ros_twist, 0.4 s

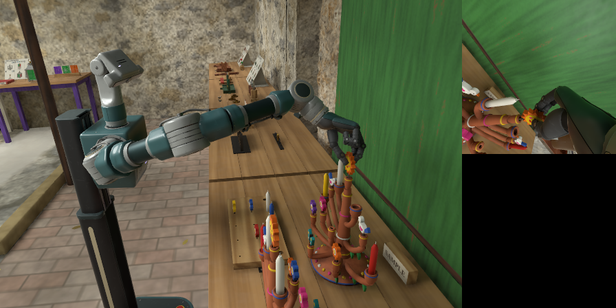R 777 -222 362, 17 -48 -86, 98 15 11, 5, tips 14 36 124, 23 56 125, 6 56 125, -10 43 56, -22 42 51. Base. Camera 525 -1064 759, -8 91 -40, 100 6 -6

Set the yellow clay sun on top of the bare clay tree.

twist: {linear: {x: -0.001, y: 0.000, z: -0.007}, angular: {x: 0.00, y: 0.00, z: 0.00}}
gripper: {position: 0.009}
thumb: {thumb_x: -0.001, thumb_y: -0.040, thumb_z: 0.013}
index: {index_x: 0.002, index_y: 0.023, index_z: 0.006}
middle: {middle_x: 0.001, middle_y: 0.023, middle_z: 0.008}
ring: {ring_x: 0.000, ring_y: 0.000, ring_z: 0.000}
little: {little_x: 0.000, little_y: 0.000, little_z: 0.000}
cmd_vel: {linear: {x: 0.000, y: 0.000}, angular: {z: 0.000}}
